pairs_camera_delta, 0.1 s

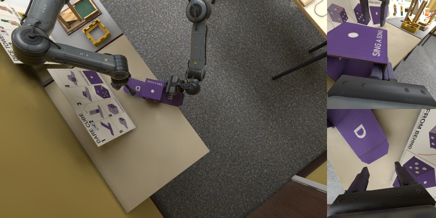R -233 -146 1024, -21 -3 98, -59 80 -10, 69. L -36 -145 1060, -91 -18 37, 24 -97 11, 6. Base. Camera 1824, 1 -11 -99

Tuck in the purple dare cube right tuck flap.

R: position x=-28 y=-6 z=+17 rotation rx=-5.2 ry=+13.1 rz=+12.5 grip=-9 | L: position x=+0 y=+0 z=+0 grip=-6 | base forward=+0 left=+0 turn_left=+0.0
